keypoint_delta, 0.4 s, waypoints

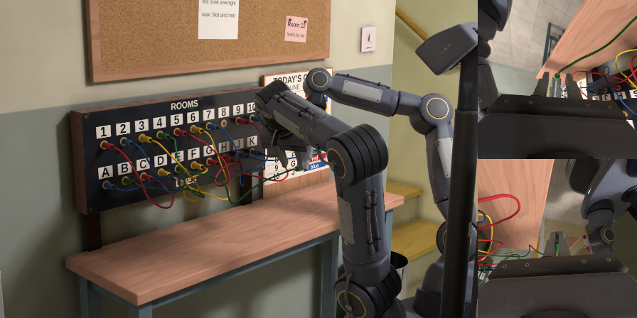R 164 431 1685, -18 89 -41, 91 0 -41, 5. L 132 405 1611, 25 79 56, -92 0 40, 33. Base. Camera 630, 0 24 97, 100 0 0

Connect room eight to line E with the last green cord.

R500500500504500498495500502 L514523534500500501500500501 B500500500
